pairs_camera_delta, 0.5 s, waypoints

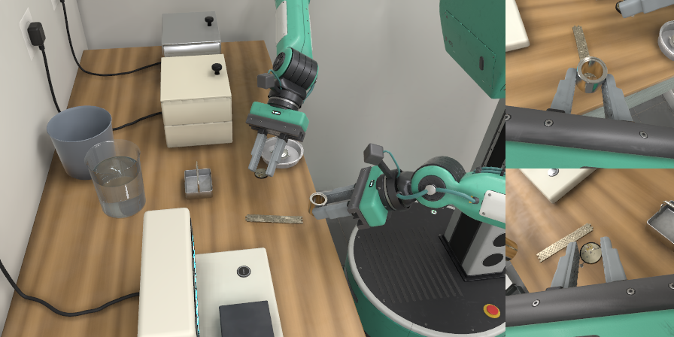R 18 -2 920, -32 94 -14, -90 -26 35, 26. L 129 67 860, -77 22 60, 37 -60 71, 31. Camera 674, 1 -76 -65

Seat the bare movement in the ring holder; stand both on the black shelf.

R: position x=+29 y=+4 z=-31 rotation rx=-2.5 ry=-25.8 rz=-21.3 grip=-5 | L: position x=+0 y=+0 z=+0 grip=-10
